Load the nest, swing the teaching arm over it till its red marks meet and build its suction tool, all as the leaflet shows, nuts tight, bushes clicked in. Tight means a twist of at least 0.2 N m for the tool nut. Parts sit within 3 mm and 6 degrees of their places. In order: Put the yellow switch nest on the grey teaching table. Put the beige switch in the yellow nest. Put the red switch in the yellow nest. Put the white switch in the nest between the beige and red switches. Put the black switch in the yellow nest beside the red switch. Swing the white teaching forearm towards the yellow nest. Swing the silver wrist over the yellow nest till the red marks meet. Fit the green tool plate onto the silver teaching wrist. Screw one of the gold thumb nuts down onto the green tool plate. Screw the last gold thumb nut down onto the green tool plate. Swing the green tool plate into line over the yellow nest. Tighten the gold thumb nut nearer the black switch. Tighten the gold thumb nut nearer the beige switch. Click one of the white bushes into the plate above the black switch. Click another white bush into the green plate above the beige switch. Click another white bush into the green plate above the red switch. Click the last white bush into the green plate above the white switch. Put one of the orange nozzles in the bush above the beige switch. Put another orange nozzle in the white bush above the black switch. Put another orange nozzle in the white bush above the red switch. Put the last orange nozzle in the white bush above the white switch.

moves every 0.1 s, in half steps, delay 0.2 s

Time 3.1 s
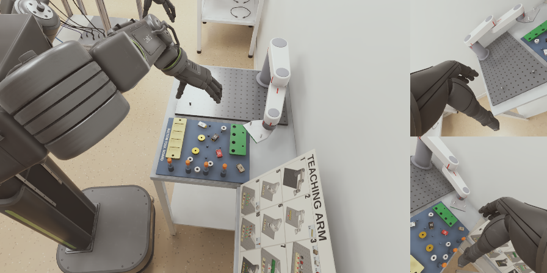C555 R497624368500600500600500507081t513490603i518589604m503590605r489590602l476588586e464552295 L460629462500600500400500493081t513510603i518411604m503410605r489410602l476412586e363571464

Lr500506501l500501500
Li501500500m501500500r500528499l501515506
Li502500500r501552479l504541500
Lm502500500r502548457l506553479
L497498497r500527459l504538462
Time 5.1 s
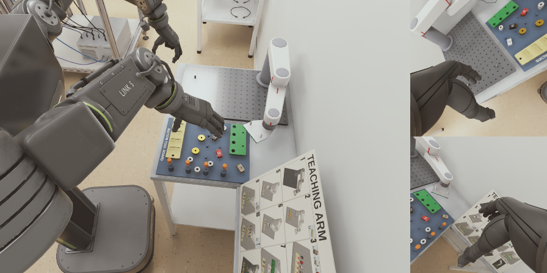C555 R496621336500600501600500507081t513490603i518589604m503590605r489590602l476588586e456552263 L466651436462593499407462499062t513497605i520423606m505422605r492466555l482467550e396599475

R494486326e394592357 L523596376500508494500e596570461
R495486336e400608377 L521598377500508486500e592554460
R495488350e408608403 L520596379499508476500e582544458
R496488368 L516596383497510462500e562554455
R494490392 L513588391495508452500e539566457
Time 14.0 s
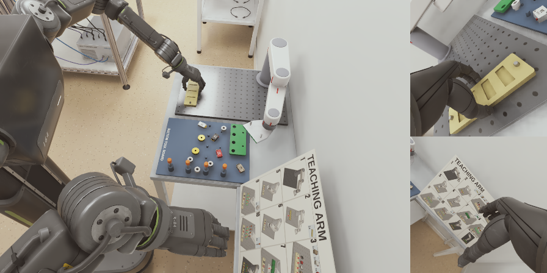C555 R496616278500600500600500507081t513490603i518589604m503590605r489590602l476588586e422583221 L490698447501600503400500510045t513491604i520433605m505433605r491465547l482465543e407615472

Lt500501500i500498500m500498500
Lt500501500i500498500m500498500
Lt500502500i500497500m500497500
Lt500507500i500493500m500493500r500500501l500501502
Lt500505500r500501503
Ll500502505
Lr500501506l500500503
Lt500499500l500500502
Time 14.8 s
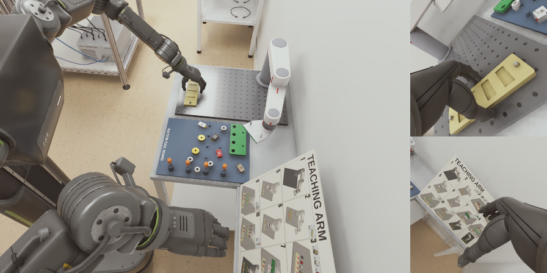C555 R496616278500600500600500507081t513490603i518589604m503590605r489590602l476588586e422583221 L490698446501600503400500510057t512497605i520427605m505427605r491465548l482466543e407615472

Ll501500501
Lr500500502l501500501
Ll500500501
Lr500500501l500500501
Ll500500501
Ll500500501
L497484500499500501500
L499466499496500501500
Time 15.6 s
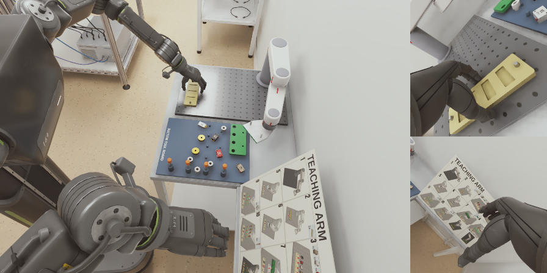C555 R496616278500600500600500507081t513490603i518589604m503590605r489590602l476588586e422583221 L490698446501600503400500510061t512497605i520424605m505424605r492466555l482467548e407615472

L505462487496498501500
L513470471497494500500t500499500i500502500m500502500l501501501
L525482443499490501500t500493500i500508500m500507500
L536488419500486500500t500488500i500513500m500512500
L549488392500480500500t500489500i500512500m500512500
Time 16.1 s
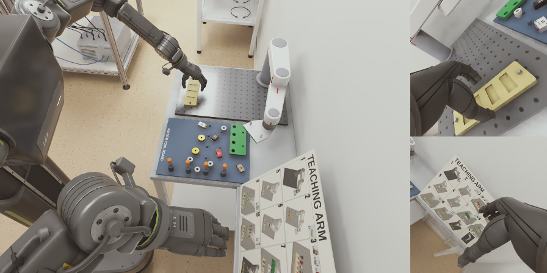C555 R496615279500600500600500507081t513490603i518589604m503590605r489590602l476588586e422583221 L491693445500600501400500509060t512497605i520425605m505424605r492466555l482467549e407613472

L558484373501476499500t500490500i500505500m500507500e583556457
L564482361500474497500t500497500i500505500m500505500e599560442
L567482356500474497500t500497500i500503500m500503500
L567484353500472497500t500499500i500501500m500501500
L566486352500472500500t501492499i500503500m500504499r500500499l500500499
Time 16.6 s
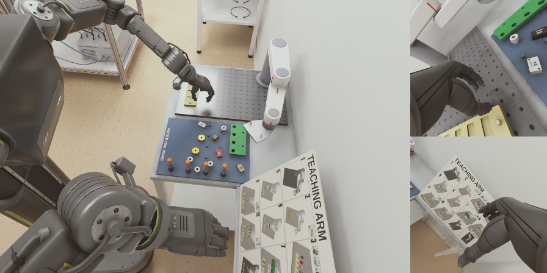C555 R496616278500600500600500507081t513490603i518589604m503590605r489590602l476588586e422583221 L501691424499600501400499495033t512484605i520438605m505438605r492466555l482467550e420623466

L566494352500472500500t500499500i501500500m500501500r500500501l500499500
L566504352500474500500t501492498i500505499m500505499r500500499l500500499e604546368
L567510353501474499500t500502500i500499500m500499500r500500501l500500501e597536358
L564514353501474499500e587528345
L564514356500474497500e576520336
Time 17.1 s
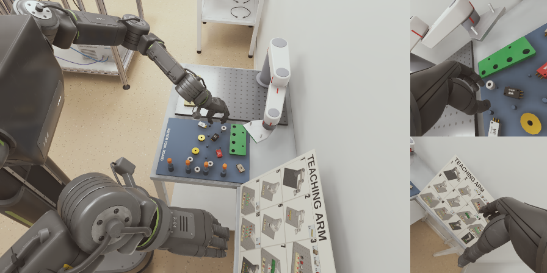C555 R496616278500600500600500507081t513490603i518589604m503590605r489590602l476588586e422583221 L515689395499600500403499476025t513479604i520441605m505442605r492466555l482467550e442635445

L561516359500474497500e566504332
L554514374500476497500e556486341
L546512392500480497500e542478355
L536508422500486497500
L525506445500490497500
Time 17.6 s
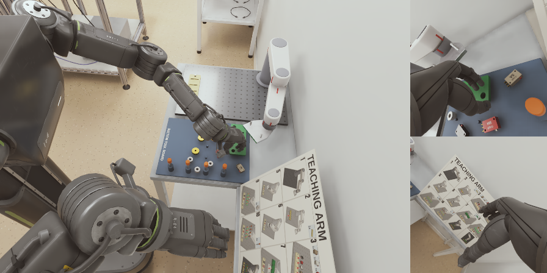C555 R496616278500600500600500507081t513490603i518589604m503590605r489590602l476588586e422583221 L528693366499600500409499459028t513481604i520440605m505440605r492466556l482467550e457637414

L513502471
L506500486
hold
L499500501500500500500
hold
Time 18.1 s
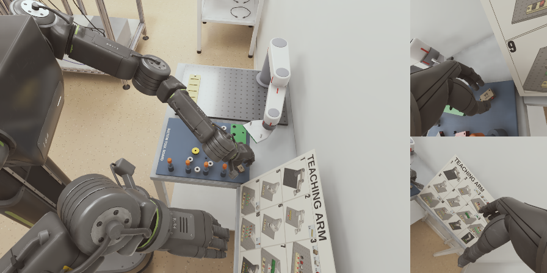C555 R496616278500600500600500507081t513490603i518589604m503590605r489590602l476588586e422583221 L534694354500600500412500452028t513481604i520440605m505440605r492466556l482467550e461635397

hold
L498508504
L500516506500502500500
L498522507
L498520504t500498500i500503500m500502500
L497514503t500495500i500505500m500504500
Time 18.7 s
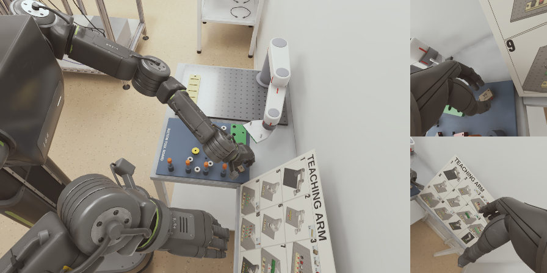C555 R496616278500600500600500507081t513490603i518589604m503590605r489590602l476588586e422583221 L534695354500600501412500452028t513481604i520440605m505440605r492466556l482467550e460635396

L499506501500498500500
Lt500496500i500505500m500504500
Lt500497500i500505500m500504500
Lt500497500i500505500m500504500
L497498503t500497500i500505500m500504500
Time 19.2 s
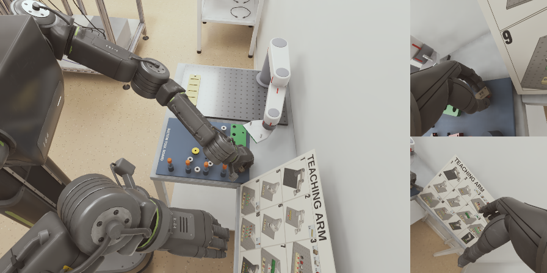C555 R496616278500600500600500507081t513490603i518589604m503590605r489590602l476588586e422583221 L534698354499600501412500452019t513477604i520445605m505444605r492466556l482467550e460636395

Lt500501500i500500499m500504500
Lt500499500i500502500m500499500
L497494503499498499500t500494498i499503499m500501499r500500499l500500499
L497482503t501488497i499506499m500503499r500500497l500500498
L496472507499498499500t501487496i499507498m500505498l501500498
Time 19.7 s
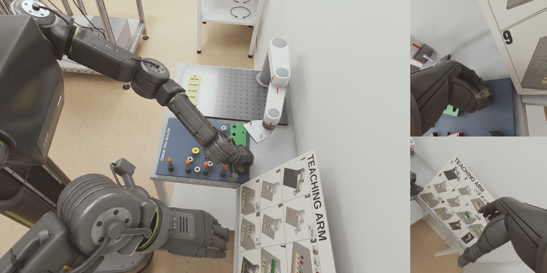C555 R496616278500600500600500507081t513490603i518589604m503590605r489590602l476588586e422583221 L534698355499600501412500452015t513477605i520449605m505449605r492466556l482467550e460636395

L490464515499496499500l501500498
L479466533499488499500i499508498m499506498r500500498l501499498e507486545
L466474557499480499500r500500498e521452571
L450482584500470500500r500500498l500500498e530418587
L437488610501462501500e533390593
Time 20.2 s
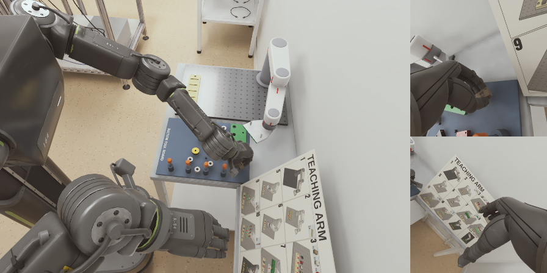C555 R496616278500600500600500507081t513490603i518589604m503590605r489590602l476588586e422583221 L533694356500600500413500450013t513474604i520449606m506448605r492466553l482467548e460635400

L426492631500454503500i498507497m500505498r500500498l500500498e523384594
L420494642501450504500e512390585
L419494644500450506500e499404581
L417492642500450506500t502488497r500499498l500499498e490418576
L419490641500450503500e480430577
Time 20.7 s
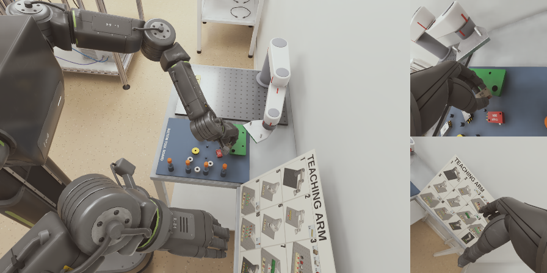C555 R496616278500600500600500507081t513490603i518589604m503590605r489590602l476588586e422583221 L522691376502600499429501430012t512475604i520450606m505449605r492466550l482466545e465616418

L420490640500450503500e473440576
L419492638500450503500e466450577
L420492637500450503500r500499499e461458573
L422492635500450503500e456464575
L422490633500450503500e449472577
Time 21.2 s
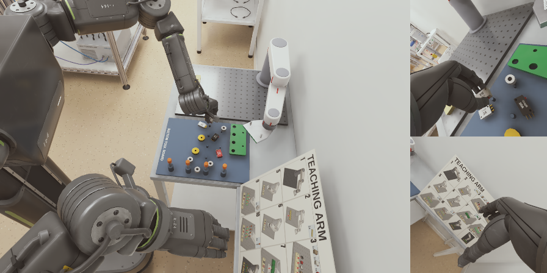C555 R496616278500600500600500507081t513490603i518589604m503590605r489590602l476588586e422583220 L506689404502600499456500410013t513475604i520450605m505449605r492466548l482465543e461602435

L428500621501456501500e449484568
L440514599501464501500e458498554
L457528571501474501500e474508530
L475532540e490520510
L488528520
